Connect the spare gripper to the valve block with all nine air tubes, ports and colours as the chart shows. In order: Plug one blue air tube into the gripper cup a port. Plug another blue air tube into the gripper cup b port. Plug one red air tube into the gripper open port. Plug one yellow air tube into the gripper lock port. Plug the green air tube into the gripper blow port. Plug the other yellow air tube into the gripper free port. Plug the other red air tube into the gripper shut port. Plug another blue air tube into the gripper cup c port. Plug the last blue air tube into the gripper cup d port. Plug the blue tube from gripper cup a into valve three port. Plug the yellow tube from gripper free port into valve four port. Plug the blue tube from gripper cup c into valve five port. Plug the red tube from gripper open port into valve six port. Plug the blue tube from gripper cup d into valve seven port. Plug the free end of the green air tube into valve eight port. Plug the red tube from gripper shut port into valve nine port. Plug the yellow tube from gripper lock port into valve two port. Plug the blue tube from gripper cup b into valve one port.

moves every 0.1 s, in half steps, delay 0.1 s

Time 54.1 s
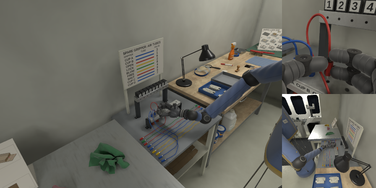C533 R514704505411506545545497589002t500487659i515509660m485513660e677647502

R500508498
R498506498
R500508498
R500510498
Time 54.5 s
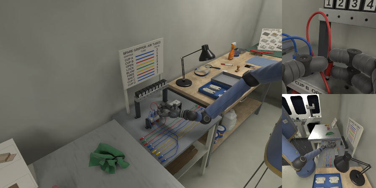C533 R514706505411506545545497589002t500487659i515509660m485513660e677647501

R501510496
R501512496
R501516496
R501518496
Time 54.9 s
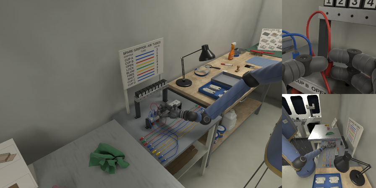C533 R514707505411506545545497589002t500487659i515509660m485513660e677648500

R501520496
R501522496e512496504
Re512494504
hold
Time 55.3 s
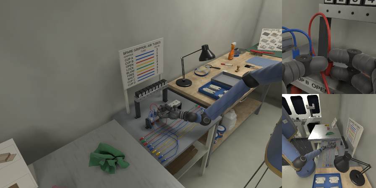C533 R514708505411506545545497589002t500487659i515509660m485513660e676648500

hold
hold
R499508496t500512492i500492495m500489494
R499502494t500505496i500498498m500495497
Rt500497499i500506500m500502499
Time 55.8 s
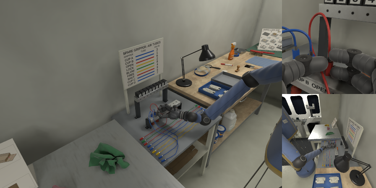C533 R514708505411506545545497589002t500487659i515509660m485513660e676648500

R501500492t500494500i500509500m500505499
R514498486t500494500i500509501m500505500
R530494481500500498500i500505501m500505501
R552488480501498492500m500502500e565470521
